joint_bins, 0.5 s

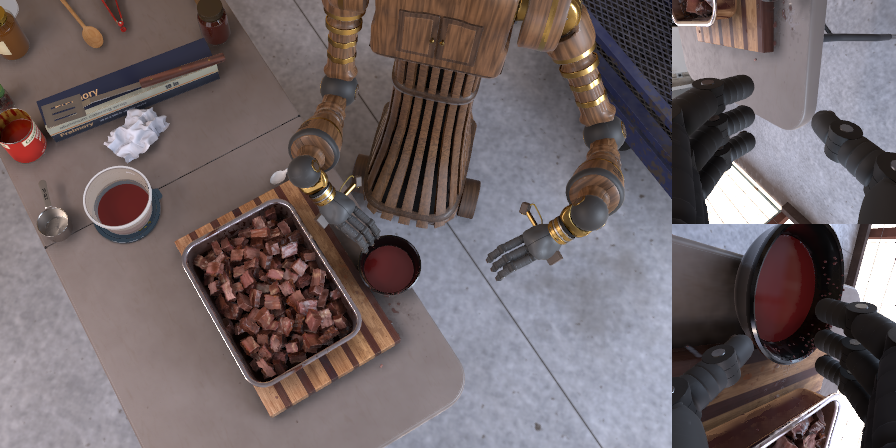R joints 16 -2 104 40 -95 -53, 576 -70 972, 29 67 -69, 28 63 73, 43, tips 0 -31 145, 23 30 147, 0 29 147, -23 30 147. L joints 20 34 107 69 -86 -31, 598 263 1071, 43 -59 -68, -44 52 -73, 40, tips 0 29 145, 23 -29 146, 0 -28 147, -23 -28 147. Torso joints 815. Camera 1275 69 2868, -35 -10 -93, -25 97 -1

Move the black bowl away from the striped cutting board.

126 125 125 125 133 125 87 128 128 128 128 128 128 128 128 128 128 128 128 128 128 128 128 128 128 81 128 128 128 128 128 128 128 128 128 128 128 128 128
